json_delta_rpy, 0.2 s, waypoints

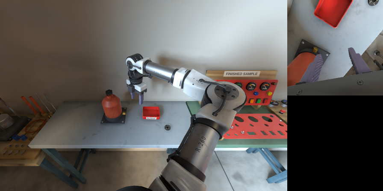R 747 -77 1046, 0 0 -100, -84 -54 0, 58. Base. Camera 254 -17 1472, 76 -15 -63, -20 -98 0

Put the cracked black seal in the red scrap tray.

{"arm": {"position": {"x": -42.4, "y": -80.9, "z": -57.8}, "rotation": {"roll": 0.1, "pitch": 0.5, "yaw": 3.5}}, "base": {"forward": -0.2, "left": 0.8, "turn_left": 0.0}}
